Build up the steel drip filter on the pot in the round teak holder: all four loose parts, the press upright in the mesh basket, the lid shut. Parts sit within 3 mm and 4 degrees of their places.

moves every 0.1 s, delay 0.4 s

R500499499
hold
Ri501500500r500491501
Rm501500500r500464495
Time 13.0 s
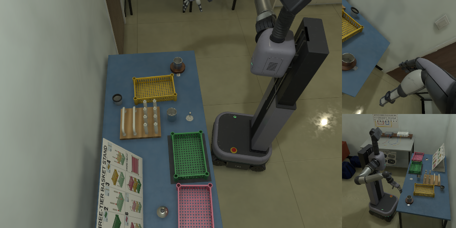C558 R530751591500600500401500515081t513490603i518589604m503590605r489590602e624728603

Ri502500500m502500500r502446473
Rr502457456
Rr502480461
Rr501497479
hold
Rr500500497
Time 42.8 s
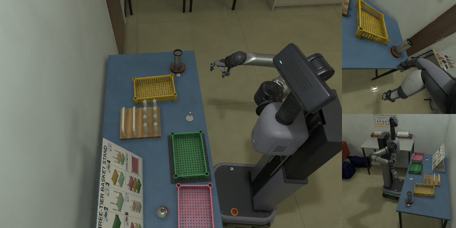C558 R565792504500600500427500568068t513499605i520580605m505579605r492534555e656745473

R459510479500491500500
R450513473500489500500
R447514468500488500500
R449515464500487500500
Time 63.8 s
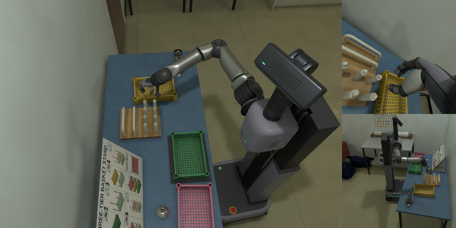C558 R467787462498600505406497533028t512519604i520560605m505560605r492534556e556732489

R510509436499487500500e472491480
R510508436499487500500e470490476
R510508436499487499500e469491472
R510508436499486499500e469493469
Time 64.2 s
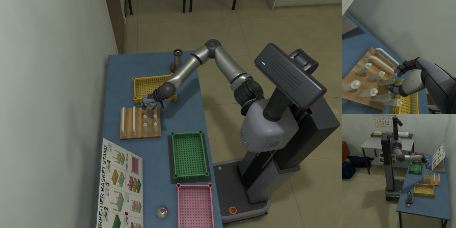C558 R471790439498600504401498517028t512519604i520560605m505560605r492534556e549728485

R510509436499487499500e469495466
R511509436499487500500e470497463
R511509436499487500500e471500459
R510508435499486500500e474502459
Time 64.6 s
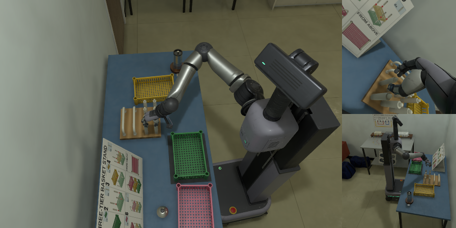C558 R475794413498600503400498498028t512519604i520560605m505560605r492534556e535724473

R510508436500486499500
R510508436500487499500
R511508436499487500500
R511509436499487500500
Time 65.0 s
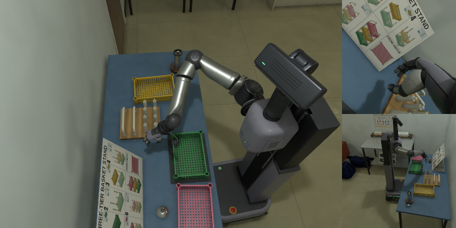C558 R478798389498600502402499481028t512519604i520560605m505560605r492534556e524723459

R511509436499487500500e488510452
R510508436499487500500e491513452
R510509436499487500500e495513452
R510509437499486500500e498513450
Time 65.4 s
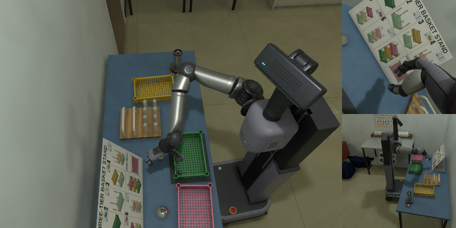C558 R481801369499600502406499467028t512519604i520560605m505560605r492534556e518724445

R511512438499486500500e501517450
R510519441499487500500
R509528448499487500500
R506532464499489500500
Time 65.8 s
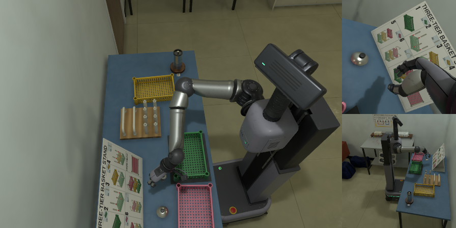C558 R485804345499600501412500452028t512519604i520560605m505560605r492534556e515728427

R504530480499492500500
R501520493
R501509499500498501500
hold
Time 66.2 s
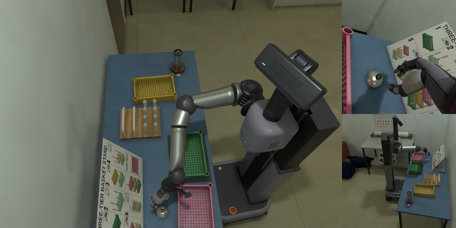C558 R489814323500600500423500437028t512519604i520560605m505560605r492534556e517737406

hold
R500499500500500500500
hold
hold
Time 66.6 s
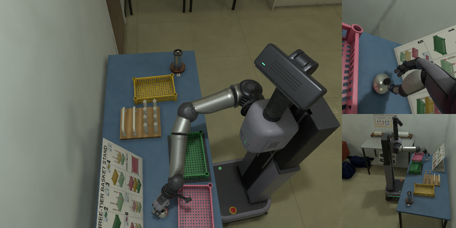C558 R489819322500600500425500434028t512519604i520560605m505560605r492534556e518741404

R501506500
R501513499
R501519499
R501518500
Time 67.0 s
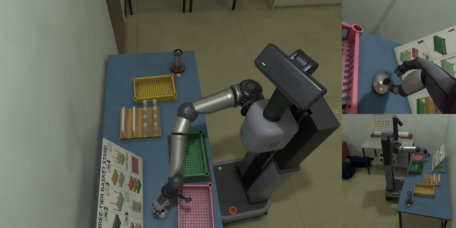C558 R489819322500600500425500433028t512519604i520560605m505560605r492534556e518741404

R501512500
hold
hold
R501500500
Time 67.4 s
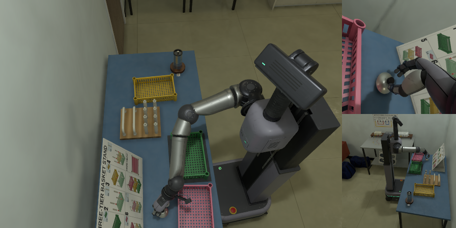C558 R489824321500600500425500433028t512519604i520560605m505560605r492534556e518743402

hold
Rt500503500i500497500m500496500
Rt500504500i500496500m500495500
Rm500495500
Rt500503500i500496500m500495500
Rt500503500i500496500m500495500
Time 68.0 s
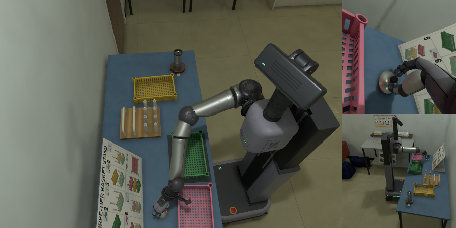C558 R489826321500600500425500434028t512519604i520560605m505560605r492534556e519745402

Rt500503500i500496500m500495500
Rt500503500i500496500m500495500
Rt500499500i500496500m500499500
Ri500496500
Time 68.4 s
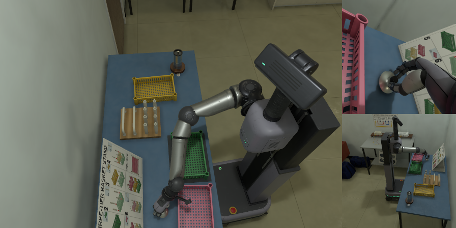C558 R489826321500600500425500434019t513523604i520556605m505554605r492534556e519745402

Ri500496500
Rt500502500i500501500m500498499
Rt501508498i500499499m500496498r500500499
Rt501512497i499497498m500494497r500500497
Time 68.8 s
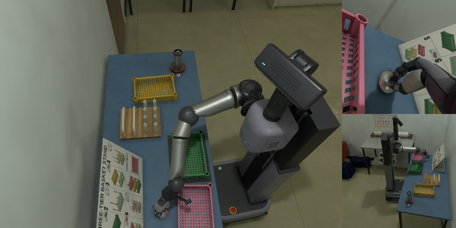C558 R489826321500600500425500434014t513524604i520551605m505550606r492534556e519745402

Rm500495498
R501497500t501509498i499495499
R501489500m499495498r500500498
R500478500500501500500r500500498e497488507
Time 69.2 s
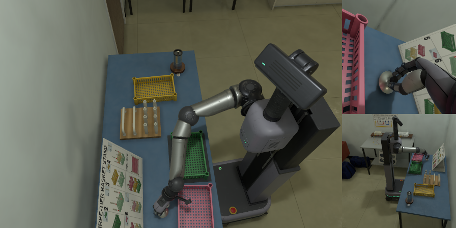C558 R489826321500600500425500434013t513524604i520550605m505549605r492534555e519745402

R500463500500504500500r500500498e496479508
R501451502500508500500e495471509
R501443509500511500500i499496498r500500498e495465514
R501443520500513500500
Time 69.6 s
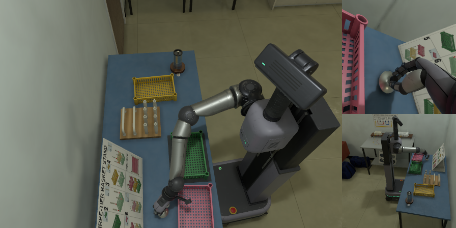C558 R489825321500600500425500434011t513525604i520549605m506549605r492534552e518744402

R501452536500513500500t500511497i499495498m500495498r500501498
R501465549500513500500t500512496i499494498m500494497r500501498
R501479559501513500500t500513496
R501488563501514499500r500501499e500486552
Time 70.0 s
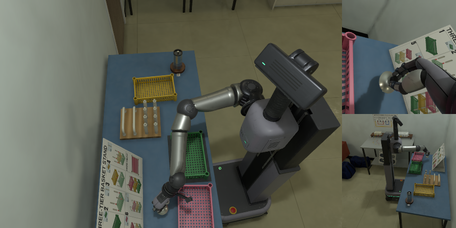C558 R489810322500600500420500440011t513525604i520549605m505549605r492534550e517735406

R501493565501514499500r500501499
R500495565500514500500
R501496565500513500500
R501496565501513500500e514497553
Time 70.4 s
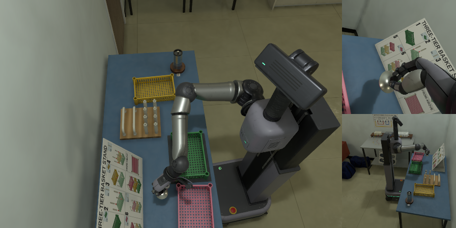C558 R489795338499600500411499454010t513526604i520549605m505549605r492535548e515723420

R501495565501513499500
R501495565501513499500
R501495565500514500500
R502495564501514500500
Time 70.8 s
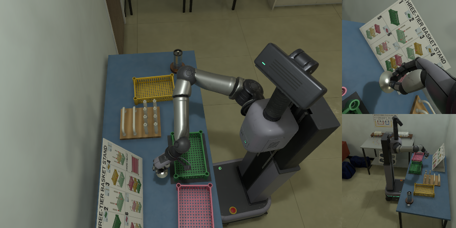C558 R489793362499600499405499470010t513526604i520549605m505549605r492536547e517720439

R501495564501514500500e534508549
R501495564501513499500
R501495564501513499500
R501495563500513500500
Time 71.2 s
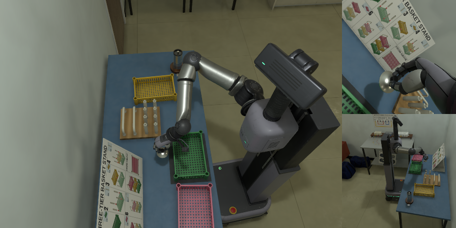C558 R489791386500600499401499486010t513526604i520549605m505549605r492536547e525719459

R502495563500513500500
R502495563501513500500
R504495563501513500500
R505495563501514500500
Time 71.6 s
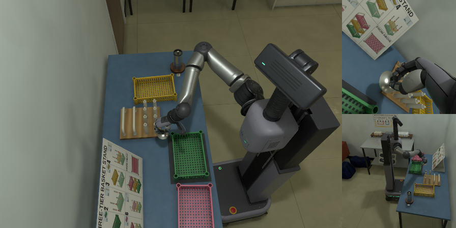C558 R489789413500600500400500505010t513526604i520549605m505549605r492536547e543724481

R508495563501514500500
R509495563501513500500e549533510
R510495563500513500500
R511495563501513499500
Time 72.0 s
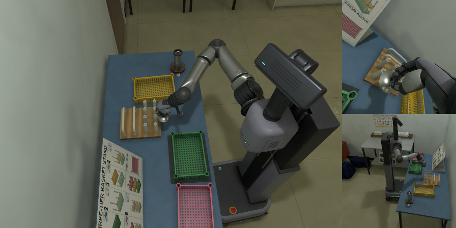C558 R489788434500600500402500520010t513526604i520549605m505549605r492536547e557732490

R511495563501514500500
R511495562501514500500
R512495562500513500500
R512494562500513500500
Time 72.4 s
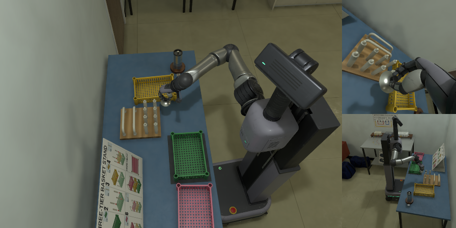C558 R492786457500600500407500536010t513526604i520549605m505549605r492536547e575745494

R511494563501513500500
R511494563501514500500
R511495562501514500500
R511495562500513500500
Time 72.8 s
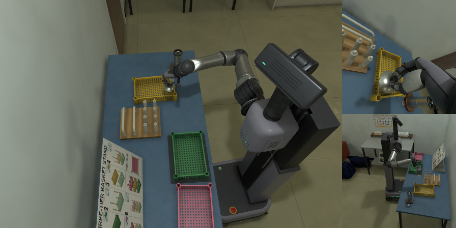C558 R496784481500600500414500551010t513526604i520549605m505549605r492536547e587752493

R511494562501513500500
R511494562501513500500
R511494562501514500500t499512496m500494498e490497502
R511495562501513500500e489496502
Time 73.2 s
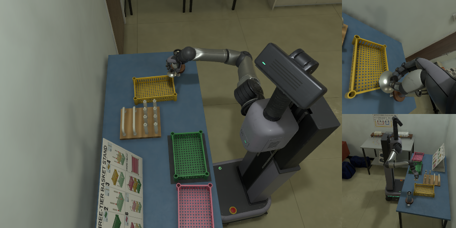C558 R501782507500600500426500567010t513526604i520549605m505549605r492536547e593754492

R511499562501513500500e485494503
R510505559501513500500
R508513544501511500500
R505517527501508500500
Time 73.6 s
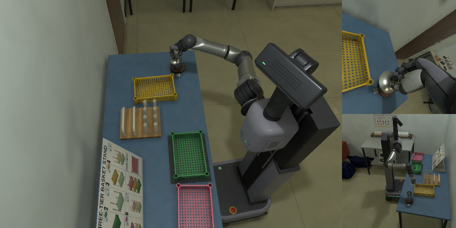C558 R504781527500600500436500577010t513526604i520549605m505549605r492536547e591753493

R502513512501505500500
hold
hold
Rt502512497m499492497
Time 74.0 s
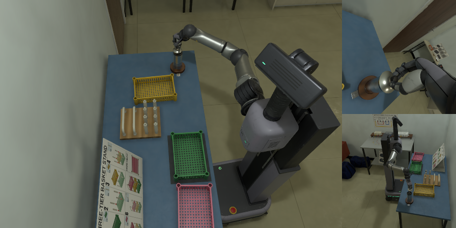C558 R508783549500600499449501586011t511526604i520549605m506549606r492536547e586751494

hold
hold
hold
R499500499
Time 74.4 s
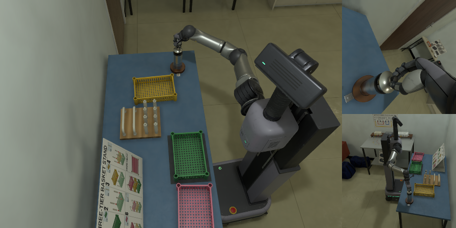C558 R509786552500600500453500588011t511526604i520549605m506549606r492536547e585751494

hold
hold
R499499498
hold
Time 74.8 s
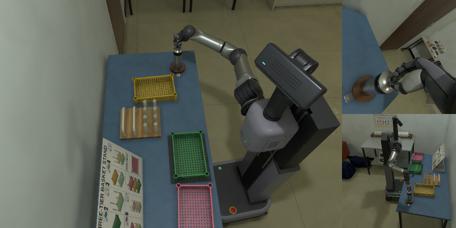C558 R508786552500600500453500588010t512526604i520549605m505548606r492536547e585751494

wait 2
R500500500
R501502501
R502504501
R502505500
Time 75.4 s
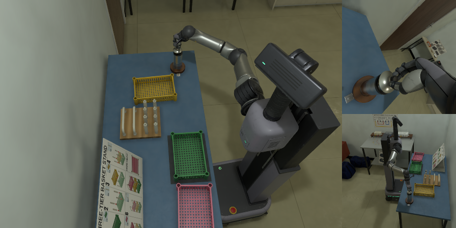C558 R508787552500600500453500588010t513526604i520549605m505548606r492536547e585751494

R501506499
R500506499
R500506499
R500505499
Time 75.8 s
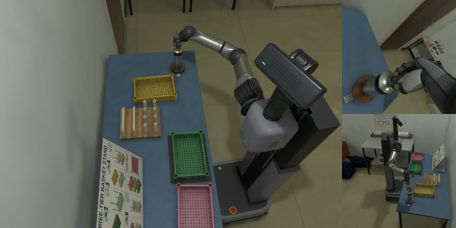C558 R509788553500600500453500588010t513526604i520549605m505548606r492536547e585751494

R500505499
hold
hold
hold
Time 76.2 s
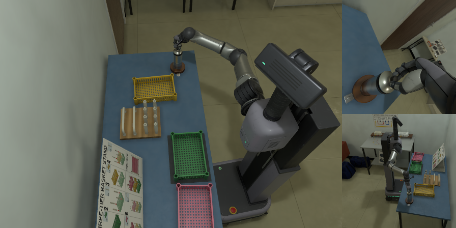C558 R509790553500600500453500588010t513526604i520549605m505548606r492536547e585751494

Rt500508498i500497499m500496498
Rt500502500i500499500m500499500
Rt500499500i500501500m500501500
Rt500498500i500503500m500502500
Rt500497500i500504500m500504500
Rt500495500i500506500m500507500r500500501
Rt500494500i500507500m500510500r500499504
Rt500497500m500507500
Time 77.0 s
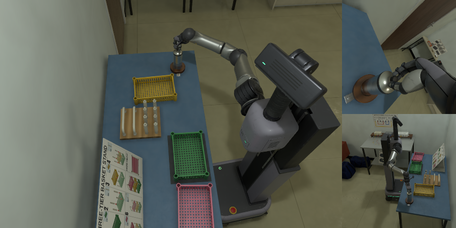C558 R509791553500600500453500588012t513524605i520550605m505549606r492536547e585751494

Rr500499505
Rr500499504
R500495499r500499504
R500482499
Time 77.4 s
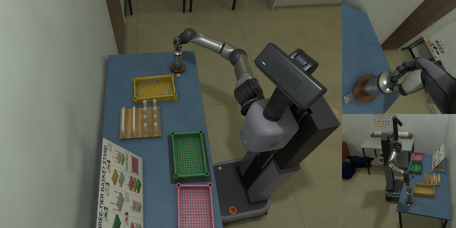C558 R509791553500600500453500588024t512519605i520556605m505556606r492536548e585751494

R500466498
R500450498r500500501
R500444498
R500451499
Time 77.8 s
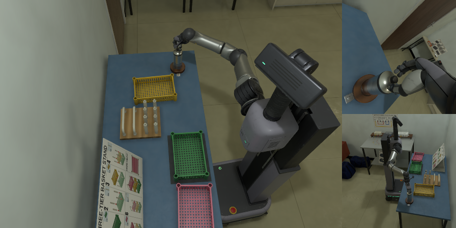C558 R509791553500600500453500588028t512518605i520559605m505560606r492534554e585751494

R500464499
R500480499
hold
hold
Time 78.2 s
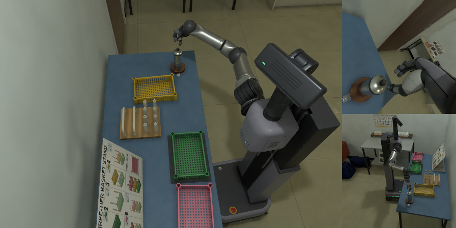C558 R509776553500600500453500588028t512518605i520559605m505560606r492534555e583748494

hold
hold
hold
hold
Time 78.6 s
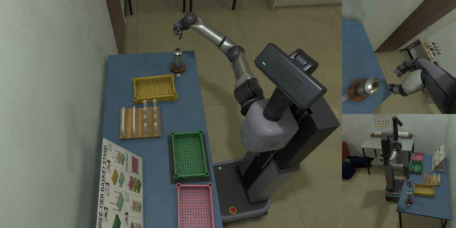C558 R509767553500600500453500588028t512518605i520559605m505560606r492534555e581746495

hold
hold
hold
hold
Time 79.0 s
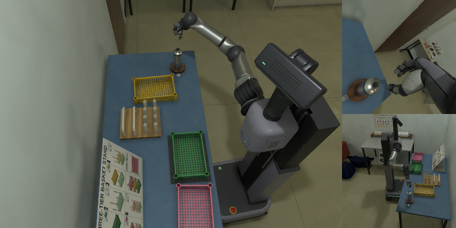C558 R509767553500600500453500588028t512518605i520559605m505560606r492534555e581746495

hold
hold
hold
hold
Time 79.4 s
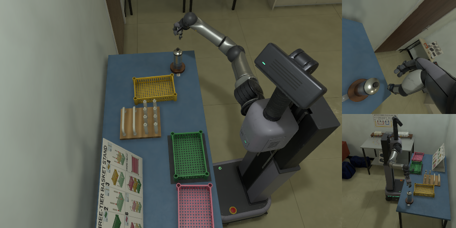C558 R509767553500600500453500588028t512518605i520559605m505560606r492534555e581746495

done
